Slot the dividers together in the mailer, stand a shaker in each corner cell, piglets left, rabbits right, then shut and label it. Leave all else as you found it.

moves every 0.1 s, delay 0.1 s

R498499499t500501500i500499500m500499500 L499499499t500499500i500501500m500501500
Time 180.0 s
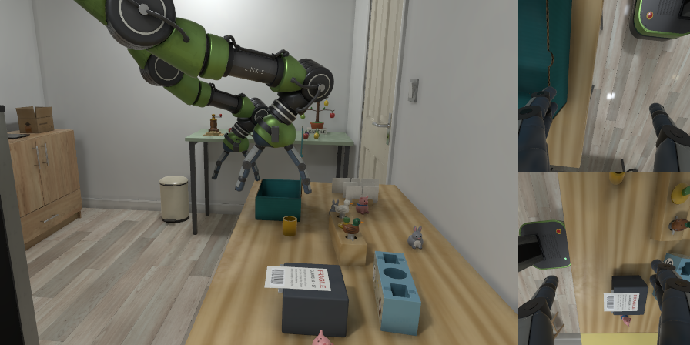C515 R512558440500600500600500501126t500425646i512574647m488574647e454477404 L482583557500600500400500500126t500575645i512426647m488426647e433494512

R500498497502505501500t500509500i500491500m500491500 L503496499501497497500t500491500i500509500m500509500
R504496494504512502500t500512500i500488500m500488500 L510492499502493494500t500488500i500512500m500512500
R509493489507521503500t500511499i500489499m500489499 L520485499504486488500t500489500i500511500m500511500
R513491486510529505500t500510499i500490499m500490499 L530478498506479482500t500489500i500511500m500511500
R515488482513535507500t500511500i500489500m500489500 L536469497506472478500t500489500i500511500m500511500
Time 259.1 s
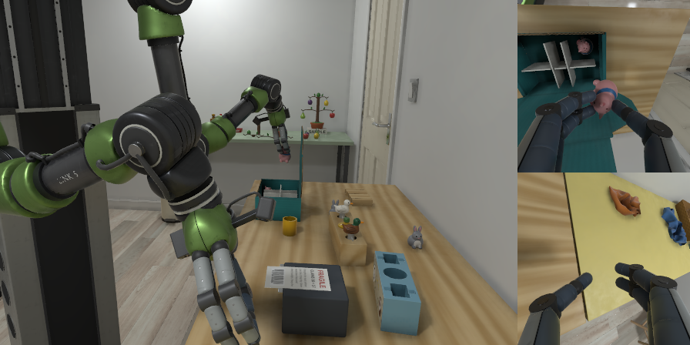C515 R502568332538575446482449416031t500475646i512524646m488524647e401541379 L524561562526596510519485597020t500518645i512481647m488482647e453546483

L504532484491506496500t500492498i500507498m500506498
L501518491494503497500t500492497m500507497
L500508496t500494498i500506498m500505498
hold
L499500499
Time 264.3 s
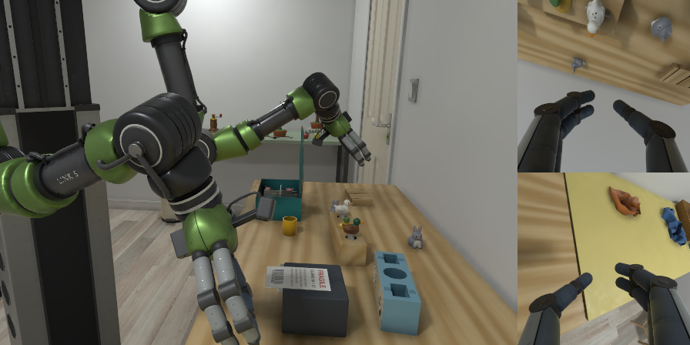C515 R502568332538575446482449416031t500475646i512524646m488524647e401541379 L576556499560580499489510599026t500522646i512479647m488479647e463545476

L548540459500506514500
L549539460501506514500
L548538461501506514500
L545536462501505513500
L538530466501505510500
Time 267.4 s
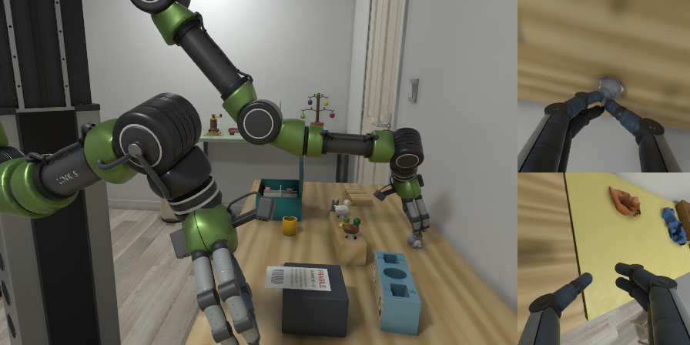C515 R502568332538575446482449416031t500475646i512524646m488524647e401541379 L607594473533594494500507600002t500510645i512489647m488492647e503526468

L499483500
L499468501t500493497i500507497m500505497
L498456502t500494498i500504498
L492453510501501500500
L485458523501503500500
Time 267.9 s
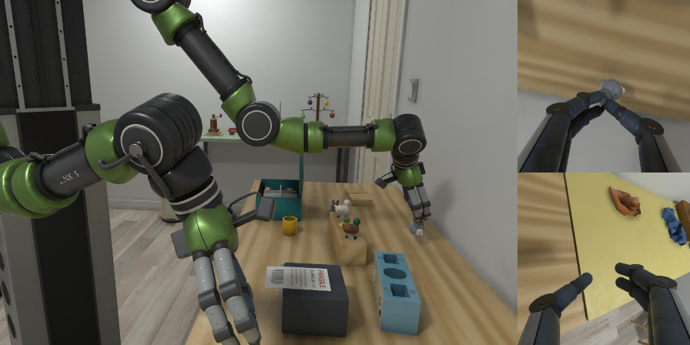C515 R502568332538575446483449416031t500475646i512524646m488524647e401541379 L607584474533594494500507600001t500509645i512491647m488492647e502527468

L477469539501506500500i500505498
L469482553501508500500t500493497i500506498m500507497
L463492561501509499500t500492497
L460496565502510498500
L459497564503510497500m500508497
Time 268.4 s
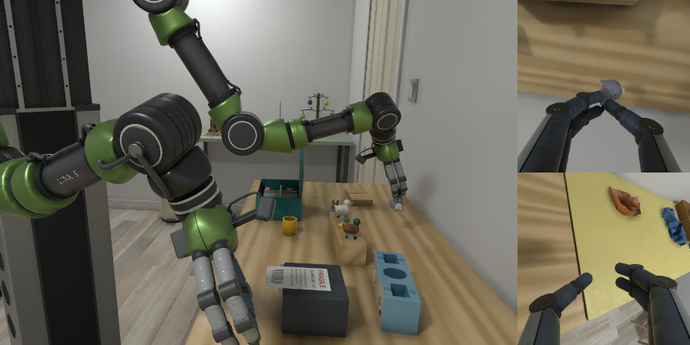C515 R502568332538575446483449416031t500475646i512524646m488524647e401541379 L596574492533594492509505599001t500509645i512490647m488491646e492534475

L460496561503509497500
L464497552503507497500
L472497540503505498500
L481498526503503498500
L490498514
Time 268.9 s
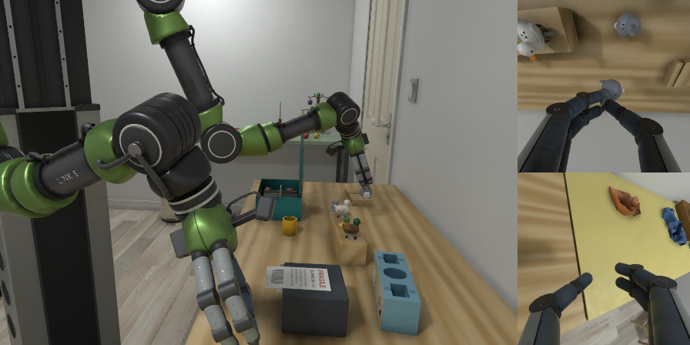C515 R502568332538575446482449416031t500475646i512524646m488524647e401541379 L581573515535593492521501598001t500509645i512490647m488492647e477541482

hold
hold
hold
hold
R498495500e501496500 L499495500e501496500
R498489500e501489500 L499488500e501489500
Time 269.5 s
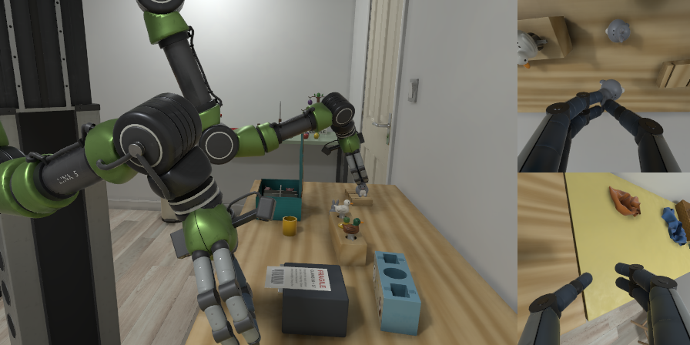C515 R502568332538575446482449416031t500475646i512524646m488524647e401541379 L580573517536593493521499598001t500509645i512490647m488492647e475541482

R499480500e501481500 L499480500e501480500
R499473500e502475499 L498472500e502475500
R499467500e502473499 L498467500e502473500
R498469500e502473499 L498468500e502473500
R498470500e502473499 L499469500e502473500
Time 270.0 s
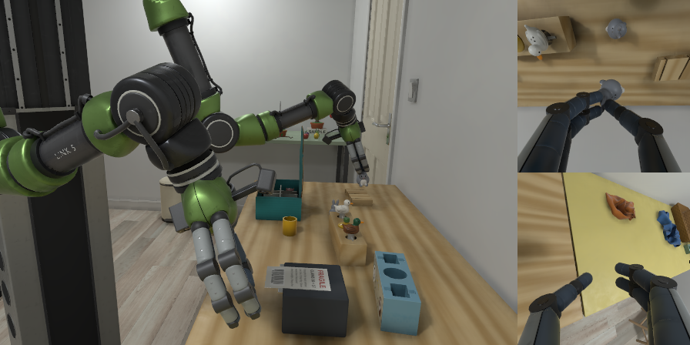C515 R502558332538575446483449416031t500475646i512524646m488524647e401534379 L580563517536593493521499598001t500509645i512490647m488492647e475534482

R499472500e501473500 L499472499e502473500
R499473500e501473500 L499472499e501473500
R499473500e501473500 L498473500e501473500
R498474500e501473500 L498473500e501473500
R498473500e501473500 L498472500e501473500
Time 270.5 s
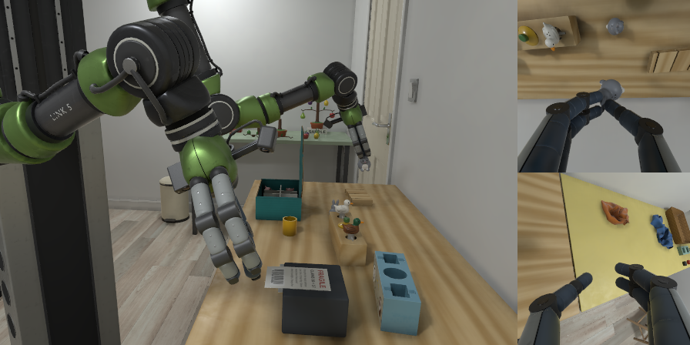C515 R502546332538575446482449416031t500475646i512524646m488524647e402522379 L580552517536593493521499598001t500509645i512490647m488492647e475523482

R498474500e501473500 L499473500e501473500
R498477500e500473500 L499477500e500473500
R499485500e499479500 L499484500e500479500
L498492500
hold
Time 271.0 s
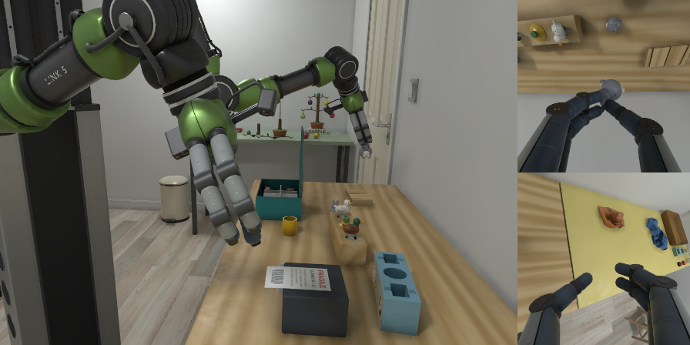C515 R502537332538575446482449416031t500475646i512524646m488524647e401511379 L580543517536593493521499598001t500509645i512490647m488492647e475512482

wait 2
R498498500
hold
L497497501
L490492503500499499500
L480486507500498497500
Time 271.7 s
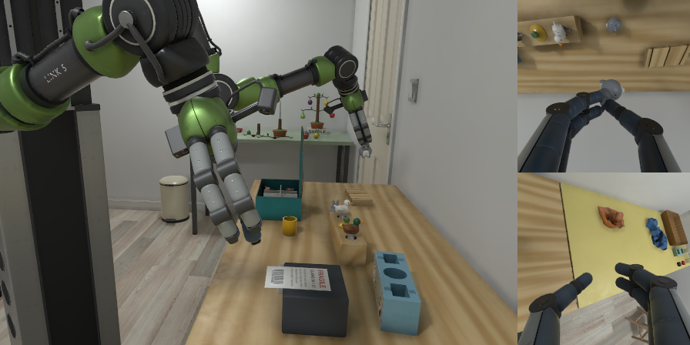C515 R502537332538575446482449416031t500475646i512524646m488524647e401511379 L580542517536593493521499598001t500509645i512490647m488492647e475511482

L466477512500496495500
L454469516500495494500
L446462518500494493500
L441460519500493493500
L439460520500492494500
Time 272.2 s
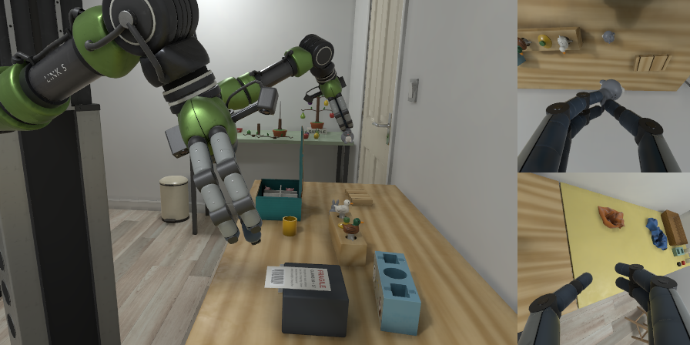C515 R502537332538575446482449416031t500475646i512524646m488524647e401511379 L564531523543590496515498599001t500509645i512490647m488492647e464514481

L437463520500492495500
L435468521501491497500
L434476521501491498500
L433492520501491500500
L436510517500492500500
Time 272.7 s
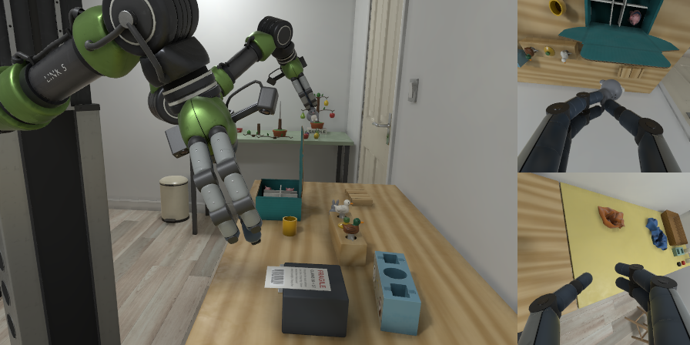C515 R502537332538575446482449416031t500475646i512524646m488524647e401510379 L538518532549587502502496600001t500509645i512490647m488492647e449516476

L447534512499494501500
L462552507499497502500
L478566501498501504500
L490571495497504505500
L498572491497508507500
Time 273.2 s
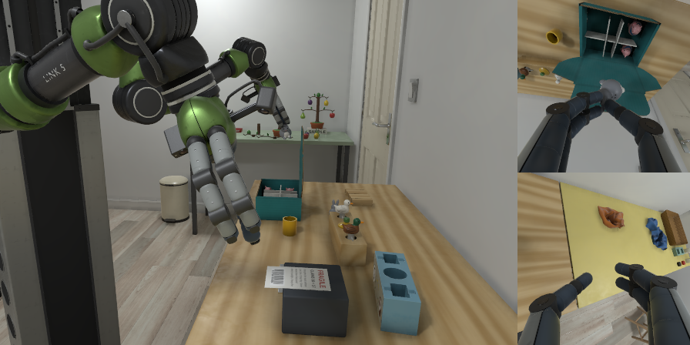C515 R502537332538575446482449416031t500475646i512524646m488524647e401510379 L520536535547588503497498600001t500509645i512490647m488492647e433515464

L503571488496510508500
L507567487496511509500
L509561486496511508500
L509548488497509507500t500493497m500509496
L507534491498507505500
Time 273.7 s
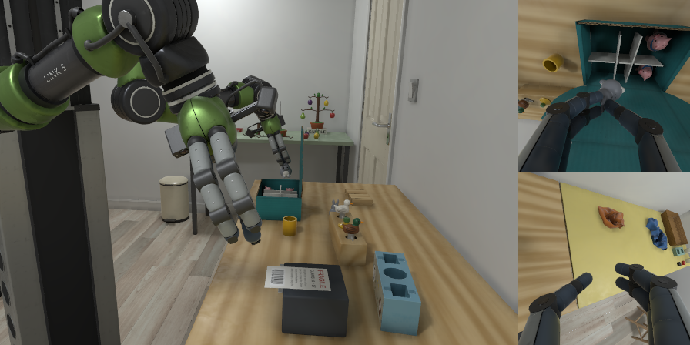C515 R502537332538575446482449416031t500475646i512524646m488524647e401510379 L522565530535593491512505599001t500509645i512490647m488492647e432515464

L505518495
L501509497
L499503499500501500500
hold
L499499500
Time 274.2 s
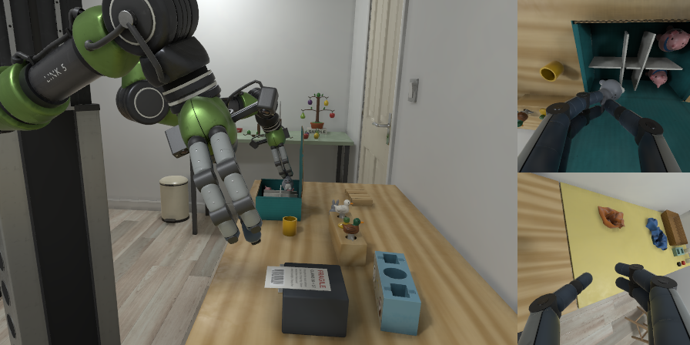C515 R502537332538575446482449416031t500475646i512524646m488524647e401510379 L524572528532594489516506598001t500509645i512490647m488492646e434515466

hold
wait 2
L501506499498498500500
L504514498496496501500
L505524497496496501500
L505529498497497500500
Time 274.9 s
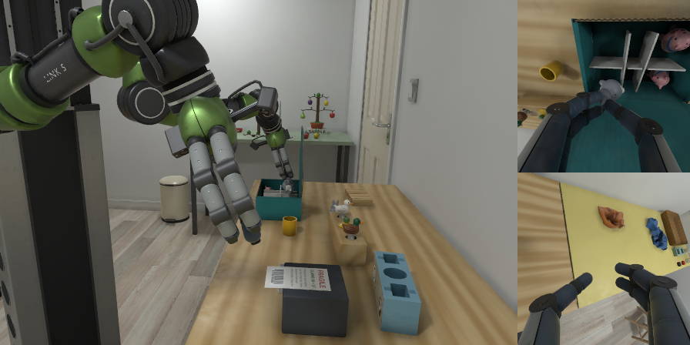C515 R502537332538575446482449416031t500475646i512524646m488524647e401510379 L525574527532594487515508599001t500509645i512490647m488492646e435515467

L503532499
L501532499
L500527500
L500522500500500500500t500495498i500505498m500507497
L500517500t500498499i500502499m500502499
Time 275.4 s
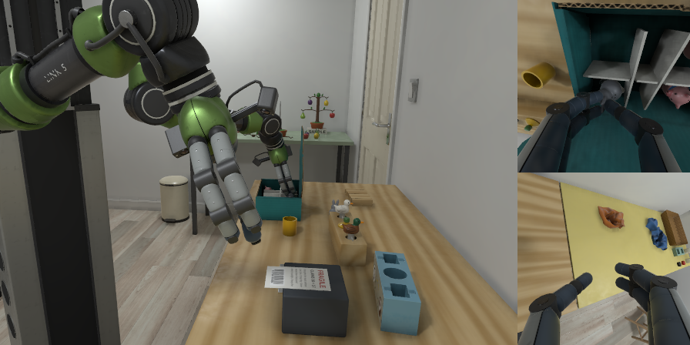C515 R502537332538575446482449416031t500475646i512524646m488524647e401510379 L527587527532594486512511599001t500509645i512490647m488492646e437516469

L499514500t500501500i500499500m500499500
L498509500t500502500i500497500m500498500
Lt500503500i500496500m500497500
Lt500504500i500495500m500496500
Lt500504500i500497500m500496500
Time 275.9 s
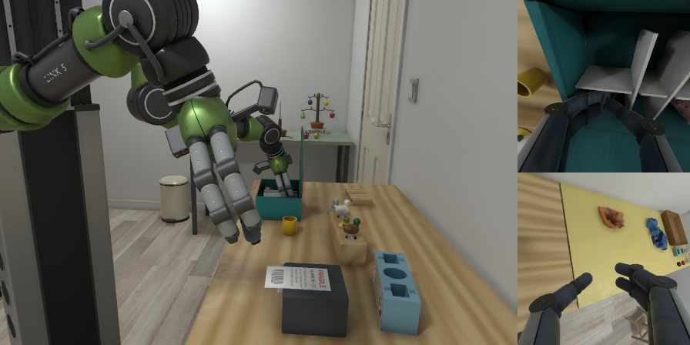C515 R502537332538575446482449416031t500475646i512524646m488524647e401510379 L527593527532594486512511599006t500512646i512488647m488490647e439516470

hold
hold
hold
hold
L499491500
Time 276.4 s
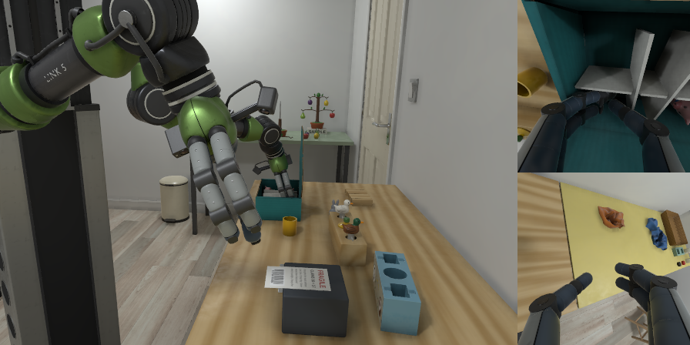C515 R502537332538575446482449416031t500475646i512524646m488524647e401510379 L527593527532594486512511599012t500515646i512486647m488486647e439516470

L498481500
L495470500i500499500
L491462500t500504500i500496500m500496500
L488452498503500499500t500507500i500494500m500493500
L487444496505501499500
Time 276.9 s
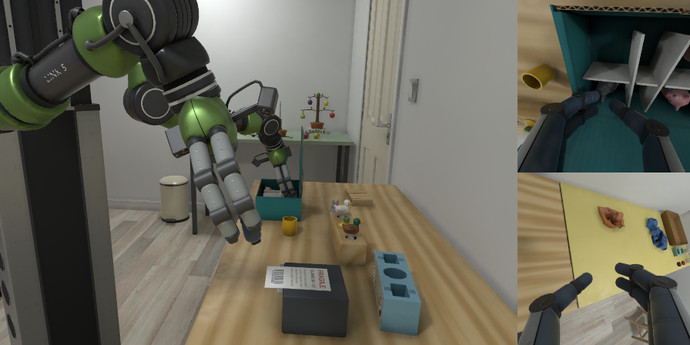C515 R502537332538575446482449416031t500475646i512524646m488524647e401510379 L526585527532594486512511599015t500516646i512484647m488485647e436516468

L487436492508502498500
L489431490510503497500
L493427487512503496500
L498427486512503496500
L506428485513504495500
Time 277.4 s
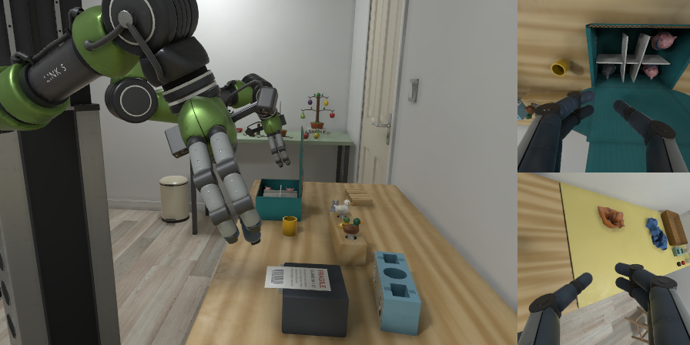C515 R502537332538575446482449416031t500475646i512524646m488524647e401510379 L521558524534594496515499599026t500522646i512479647m488479647e427514463

L515432484512505494500
L530444481511507496500
L545460480509508499500
L557487484505507506500
L563512490501505512500
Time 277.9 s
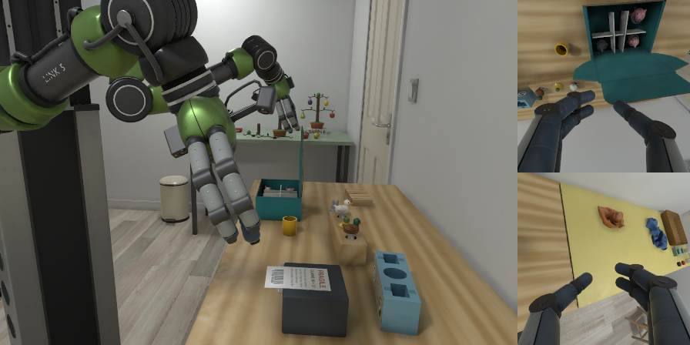C515 R502537332538575446482449416031t500475646i512524646m488524647e401510379 L530532517540591509522481596026t500522646i512479647m488479647e428514468

L561533499499502519500
L555546505498500524500
L546554511497498527500
L539559513496497527500
L531562516495496523500
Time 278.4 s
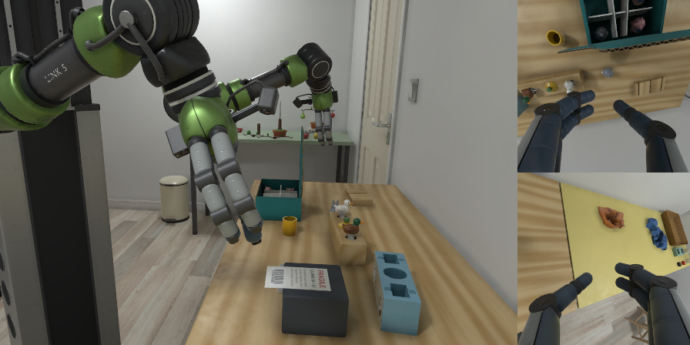C515 R503537332538575446483449416031t500475646i512524646m488524647e401510379 L554545516514599508529488595026t500522646i512479647m488479647e460515477

L523565517494495518500
L514565517492493511500
L506561516492491506500
L500549513493491502500
L498535509495493500500
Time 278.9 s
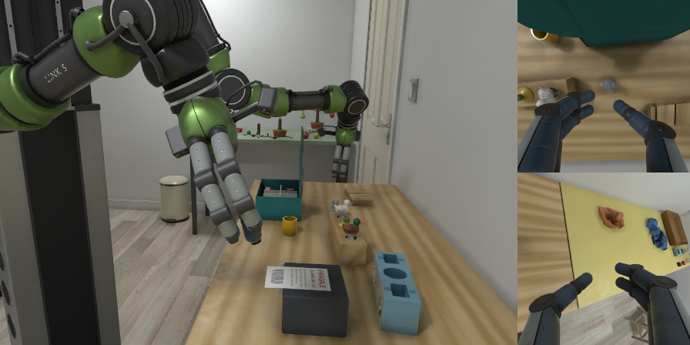C515 R502537332538575446483449416031t500475646i512524646m488524647e401511379 L564572523488599498522505597026t500522646i512479647m488479647e483507485

L497520505497495499500
hold
L498503501
hold
hold
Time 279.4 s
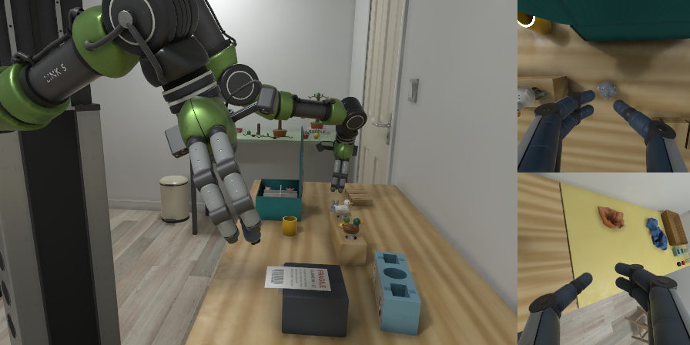C515 R502537332538575446482449416031t500475646i512524646m488524647e401511379 L564582525488599492515510598026t500522646i512479647m488479647e487505487

hold
L498506500
L498513501
L498521501
L499523502t500495500i500505500m500505500
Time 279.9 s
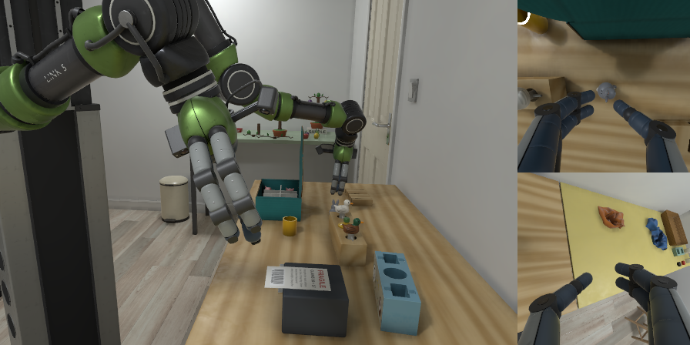C515 R502537332538575446482449416031t500475646i512524646m488524647e401511379 L564585526488599492515510598026t500522646i512479647m488479647e488505488

L499523501t500494500
L498520501t500494500i500506500m500505500
L499512500t500494500i500506500m500505500
Lt500494500i500506500m500505500
L498501500t500494500i500506500m500505500
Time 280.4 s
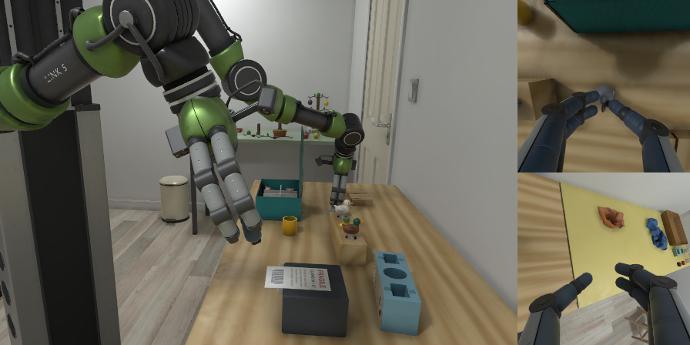C515 R502537332538575446482449416031t500475646i512524646m488524647e401511379 L564594526488599492515510598012t500514646i512487647m488485647e491502489

L498499500t500494500i500506500m500506500
Lt500499500i500501500m500506500
Li500501499m500503500
Lt500495498i500505498m500503498
Lt500492497i500507498m500504498
